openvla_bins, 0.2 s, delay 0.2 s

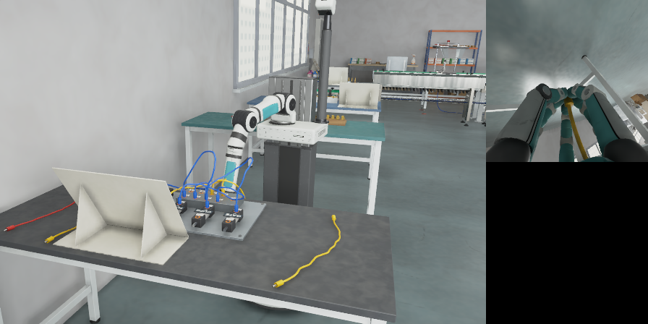R 29 424 1931, 45 89 -6, 65 -37 -66, 10, tips 0 -11 145, 12 -3 146, 9 11 146, -9 10 146, -11 -4 146. Base. Camera 1499, 1 -96 -29

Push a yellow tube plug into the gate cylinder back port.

135 93 140 128 128 128 30 128 128 128 128 128 129 128 128 128 128 128 127 128 128 128 128 128 128
